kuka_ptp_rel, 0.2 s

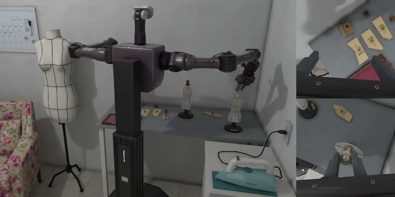R joints 58 100 -58 83 -73 29 -141, 412 -569 314, 37 31 -87, 65 -76 0, 24. L joints 78 96 -67 132 -75 3 -77, 400 330 318, 35 -15 -92, -43 -90 -1, 110. Torso joints 851. Base. Camera -1283 -713 816, 84 42 -34, 44 -90 0

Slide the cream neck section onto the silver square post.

R: PTP_REL {A1 -0.23, A2 -2.25, A3 1.40, A4 -1.06, A5 -0.74, A6 -1.51, A7 0.50}
R: GRIP(21.0)
L: PTP_REL {A1 0.03, A2 0.13, A3 0.02, A4 0.13, A5 0.02, A6 0.04, A7 0.02}
